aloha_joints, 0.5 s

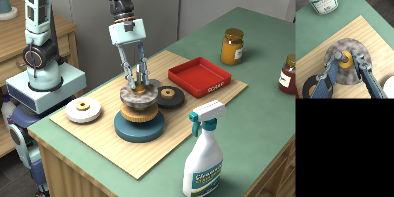R joints -23 5 -18 92 -15 57 -146, 573 -9 197, 46 -20 -87, -40 -92 0, 33. Torso joints 450. Base. Camera 1220 -732 842, -52 62 -59, 76 65 0
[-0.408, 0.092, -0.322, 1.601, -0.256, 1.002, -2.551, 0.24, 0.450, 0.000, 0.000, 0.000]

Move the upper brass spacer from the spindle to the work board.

[-0.386, 0.117, -0.311, 1.342, -0.218, 1.227, -2.623, 0.20, 0.450, 0.000, 0.000, 0.000]
